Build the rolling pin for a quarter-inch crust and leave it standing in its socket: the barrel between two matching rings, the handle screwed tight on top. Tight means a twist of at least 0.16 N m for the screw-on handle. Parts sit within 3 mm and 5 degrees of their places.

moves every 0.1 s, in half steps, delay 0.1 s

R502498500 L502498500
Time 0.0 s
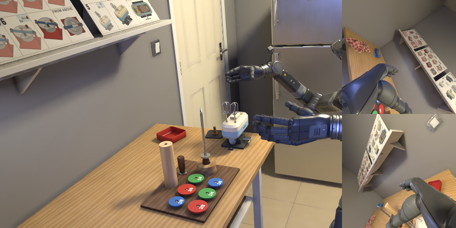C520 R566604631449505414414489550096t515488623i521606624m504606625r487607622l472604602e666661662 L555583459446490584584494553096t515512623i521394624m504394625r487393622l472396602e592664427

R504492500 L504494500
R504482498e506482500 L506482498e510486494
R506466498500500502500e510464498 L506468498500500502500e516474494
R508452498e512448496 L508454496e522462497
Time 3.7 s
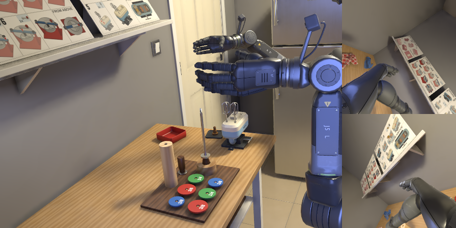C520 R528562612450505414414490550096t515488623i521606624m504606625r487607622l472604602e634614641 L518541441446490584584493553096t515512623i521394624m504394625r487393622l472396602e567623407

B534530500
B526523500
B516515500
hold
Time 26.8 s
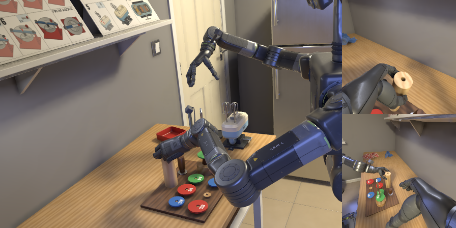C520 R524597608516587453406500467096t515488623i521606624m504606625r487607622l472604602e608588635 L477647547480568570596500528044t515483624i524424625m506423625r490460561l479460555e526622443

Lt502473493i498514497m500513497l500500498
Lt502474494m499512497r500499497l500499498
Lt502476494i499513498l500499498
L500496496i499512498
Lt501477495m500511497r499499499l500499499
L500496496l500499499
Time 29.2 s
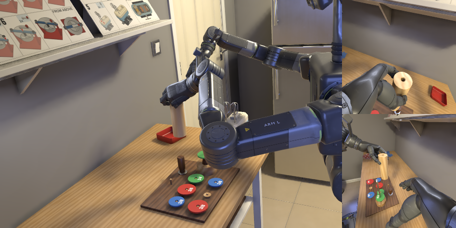C520 R524597608516587453406500467096t515488623i521606624m504606625r487607622l472604602e608588635 L493595555493569573600500509045t515483624i524424625m506422625r490457556l478458551e518597449

L548394517500512500500t504477495e497438534
L552400521500512502500e501436538
L565430528500512500500
L575460532500512500500
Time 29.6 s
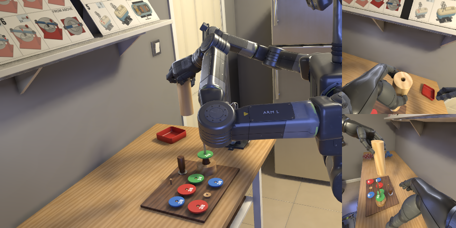C520 R524597608516587453406500467096t515488623i521606624m504606625r487607622l472604602e608589635 L502576559498569573600501501045t516483624i524423625m506423625r490457556l478458551e517585455

L569492528500510500500
L552500519
L528504509
L512500500502502500500
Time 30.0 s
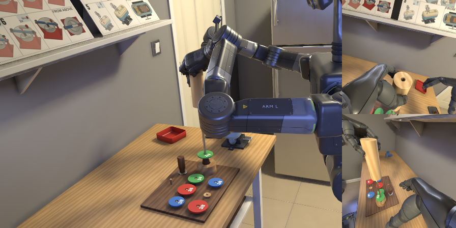C520 R524597608516587453406500467096t515488623i521606624m504606625r487607622l472604602e608588635 L514574564502569572600501496045t516483624i524423625m506423625r490457556l478458551e518581462

hold
hold
L502496496500500500500
L500498496498500500500t502476495i498513498
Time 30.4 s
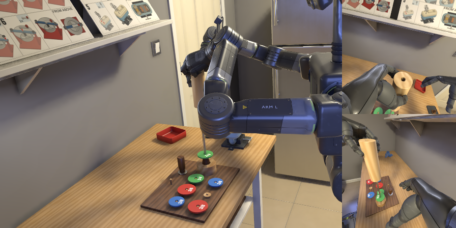C520 R524597608516587453406500467096t515488623i521606624m504606625r487607622l472604602e608588635 L515574565503568573600501495045t516483624i524423625m506423625r490457556l478458551e518582462

L500502496
L500510496498500500500
L500516496
L500524496
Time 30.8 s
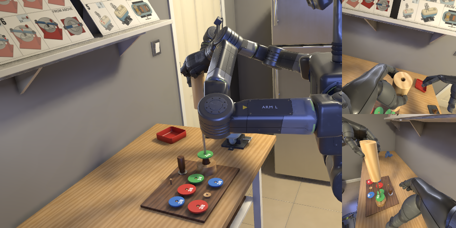C520 R524597608516587453406500467096t515488623i521606624m504606625r487607622l472604602e608588635 L514576564503569572600501495045t516483624i523423626m506423625r490457556l478458551e518582462

L502532496
L502542496e498524490
L502552496e498528486
L500568494
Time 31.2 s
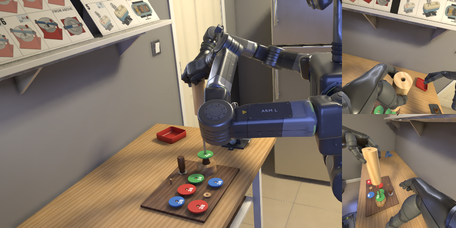C520 R524597608516587453406500467096t515488623i521606624m504606625r487607622l472604602e608588635 L514583564503569572600501495045t515483624i523423626m506423625r490457556l478458551e518586461

L502582496
L502594496
L502600496
L502600496e508558482
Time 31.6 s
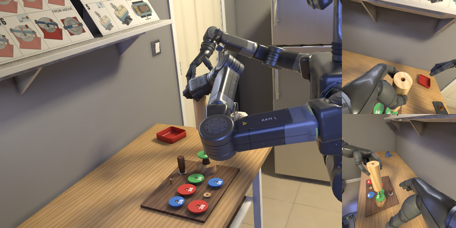C520 R524597608516587453406500467096t515488623i521606624m504606625r487607622l472604602e608588635 L514597564503569572600501495045t515483624i523423626m506423625r490457556l478458551e518596458

L502600496e510554482
L502592496e510548484
L502578496
L502558496
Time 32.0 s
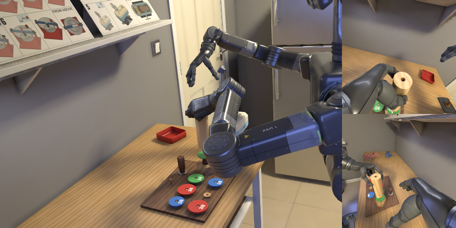C520 R524597608516587453406500467096t515488623i521606624m504606625r487607622l472604602e608588635 L514619564503569572600501495045t515483624i523423626m506423625r490457556l478458551e520607454

L500538496
L500520496
L502508498
Lt501476495
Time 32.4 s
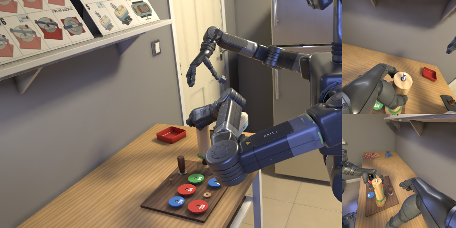C520 R524597608516587453406500467096t515488623i521606624m504606625r487607622l472604602e608588635 L514626564503569572600501495045t515483624i523423626m506423625r490457556l478458551e522612453

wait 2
L500500496t500488498i500506499m500506499
Lt501500500i500501500m500501500
Lt500501500i500499500m500499500
L502500498t500501500i499498500m500498500
Lt500501500i500497500m500497500
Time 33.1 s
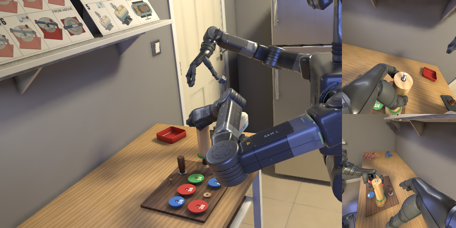C520 R524597608516587453406500467096t515488623i521606624m504606625r487607622l472604602e608588635 L514626564503569572600501495048t516485624i524422626m506422625r490457556l478458551e522613453

Lt500502500i500497500m500497500
Lt499509500i500492500m500492500r500501504l500501503
Lt499513500i500488500m500487500r500501503
Lm500490500r500502507l501502506
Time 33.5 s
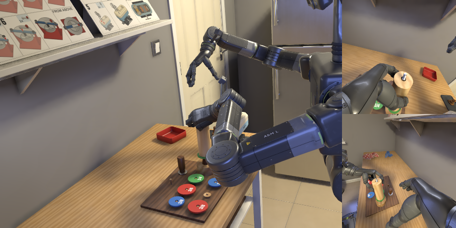C520 R524597608516587453406500467096t515488623i521606624m504606625r487607622l472604602e608588635 L514627564503569572600501496059t515490625i523416626m506416625r490458558l478459552e522613453

Lt500506500r500501504
Ll500500503
Lr500500502l500500502
Lr500500502l500500502
Lr500500502
Lr500500502
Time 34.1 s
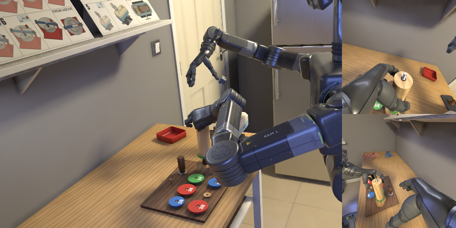C520 R524597608516587453406500467096t515488623i521606624m504606625r487607622l472604602e608588635 L514627564503569572600501496076t515499625i523408626m506408625r490459563l478460558e522613453

Ll501500501
L500498484498498500500
L501500462496496500500
L497512442492492500500e497496460
L492534432488490500500
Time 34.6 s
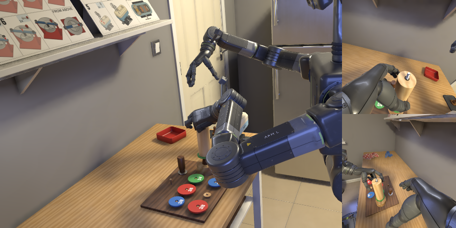C520 R524597608516587453406500467096t515488623i521606624m504606625r487607622l472604602e608588635 L514627560502571571600500497076t515499625i523408626m506408625r490459566l479461560e522613451

L481562440484488500500
L473588459484488498500
L466606479484488498500e514534496
L466612487484488498500e514534504
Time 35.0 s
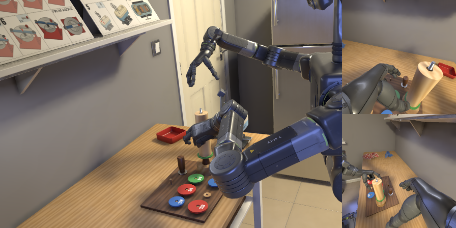C520 R524597608516587453406499467096t515488623i521606624m504606625r487607622l472604602e608588635 L510640550497577563600500505076t515499625i523408626m506408625r490459566l479461560e523615444

L468610489486488500500e516534510
L472610487486488500500e518536512
L478596489488490500500e516532516
L488576494490490500500e514526520
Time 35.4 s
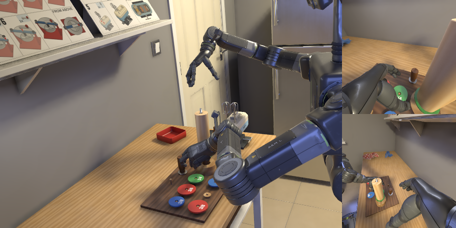C520 R524597608516587453406500467096t515488623i521606624m504606625r487607622l472604602e608588635 L503662548493583555599500513076t515499625i523408626m506408625r490459566l479461560e526622445

L496546496492494500500
L500520498496496500500
hold
hold
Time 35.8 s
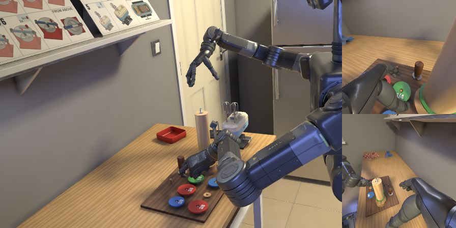C520 R524597608516587453406500467096t515488623i521606624m504606625r487607622l472604602e608588635 L502671548492586551599500516076t515499625i523408626m506408625r490459566l479461560e528626448

L500496496
hold
Lt500501500i499498500m500506499
Lt500505500i497493500m499526491
Lt500510499i494489499m499541473
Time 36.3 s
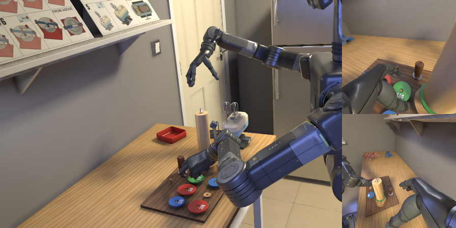C520 R524597608516587453406500467096t515488623i521606624m504606625r487607622l472604602e608588635 L502671548491585551599500516076t515499625i523408626m506409625r490459566l479461560e528626448

Lt500511498i493489498m500539457
Lt500508498m500522462
Lt500505499m501508476
hold
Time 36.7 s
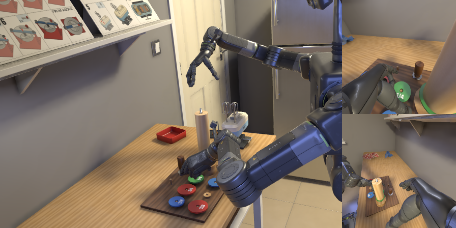C520 R524597608516587453406500467096t515488623i521606624m504606625r487607622l472604602e608588635 L502671548491585551599500516070t515510623i516395624m505454584r490459566l479461560e528626448

Lm501501496
hold
Lm500500499
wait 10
L500516500t500491502i499509502
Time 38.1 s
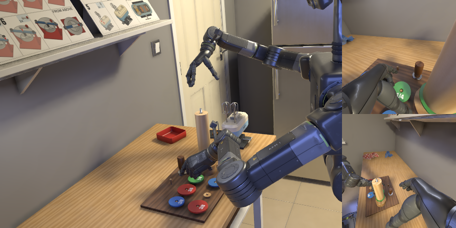C520 R524597608516587453406500467096t515488623i521606624m504606625r487607622l472604602e608588635 L502671548491585551599500516072t515513623i515395624m506456575r490459566l479461560e528626448

L498534500t500490502i499510502
L500542498t500491501i500509501
L500532498t500495500i500505500
L502518498t500496500i500504500
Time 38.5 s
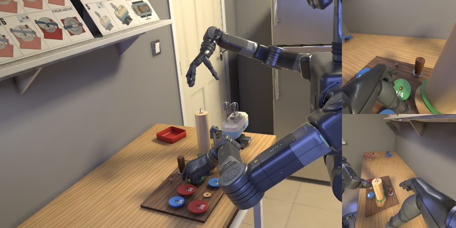C520 R524597608516587453406500467096t515488623i521606624m504606625r487607622l472604602e608588635 L502677548492586551599500516057t515503625i515405626m506456575r490459566l479461560e529628448

hold
Lt500489501i500511501m500500498r500500499l500500499
L500498496t500498500i500501500m500501500r500500501l500501500
Lt500491500i500508500m500500498r500500499l500500499
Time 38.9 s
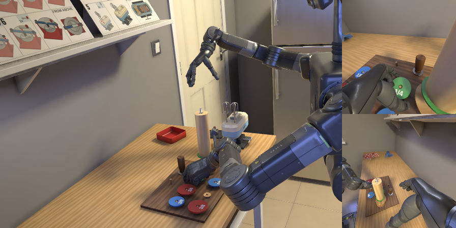C520 R524597608516587453406500467096t515488623i521606624m504606625r487607622l472604602e608588635 L502679548491585551599500516046t515496625i515413626m506456574r490459565l479461559e530629448

Lt500500499i500499499m500500501r500500501l500500501
Lt500494499i500506499
Lt500497500
Lt500495500i500505500
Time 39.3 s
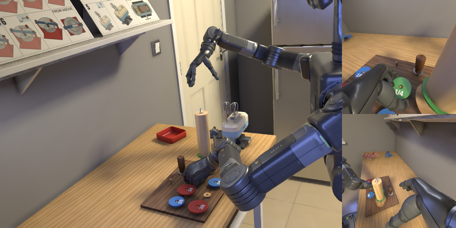C520 R524597608516587453406500467096t515488623i521606624m504606625r487607622l472604602e608588635 L502679548492585551599500516041t515492624i515416625m506456574r490459566l479461560e530629448

Ll500500499
Lt500490500i501510500m500500497r500500497l500500498
Lt501484499i502516499l501500497
Lt501483499m500500497r500500497
